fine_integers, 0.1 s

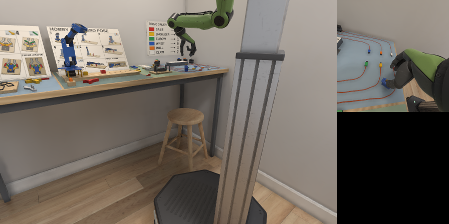R 372 -486 910, 16 -14 -98, -74 -67 -3, 40, tips 15 19 124, 23 75 125, 6 74 125, -10 40 66. Base. Camera -158 652 990, 47 -80 -37, -86 -51 0
37184,-48601,91022,28010,-12498,3107,4004,1500,1942,12446,2339,7464,12531,644,7427,12538,-993,3993,6641,0,0,0

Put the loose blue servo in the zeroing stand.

36680,-47996,88911,27714,-13750,1325,4018,1486,1929,12448,2386,7461,12541,642,7429,12547,-995,3991,6575,-3,0,-3
